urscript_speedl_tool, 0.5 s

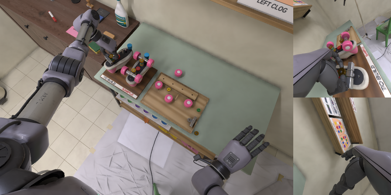R 368 570 44, 82 44 37, 18 -80 57, 96, tips 15 -12 123, 26 105 124, 5 106 125, -16 106 122, -40 102 103. L -206 712 532, 0 100 0, -96 0 27, 11, tips 16 -28 108, 22 -62 110, 5 -45 62, -12 -43 55, -28 -40 51. Base. Head 33 69. Camera 869, 0 93 36, 100 0 0

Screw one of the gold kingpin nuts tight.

speedl(in_tool([0.000, 0.000, 0.000, 0.00, 0.00, 0.00]), a=5) # right
rq_move(0) # right
set_thumb([0.000, 0.000, 0.000]) # right
set_index([0.000, 0.000, 0.000]) # right
set_middle([0.000, 0.000, 0.000]) # right
set_ring([0.000, 0.000, 0.000]) # right
set_little([0.000, 0.000, 0.000]) # right
speedl(in_tool([-0.002, 0.004, 0.000, 0.01, 0.00, -1.10]), a=5) # left
rq_move(207) # left
set_thumb([0.000, 0.012, 0.001]) # left
set_index([0.002, -0.010, 0.000]) # left
set_middle([0.000, 0.000, 0.000]) # left
set_ring([0.000, 0.000, 0.000]) # left
set_little([0.000, 0.000, 0.000]) # left
set_base([0.000, 0.000, 0.000])
set_head([0.00, 0.00])
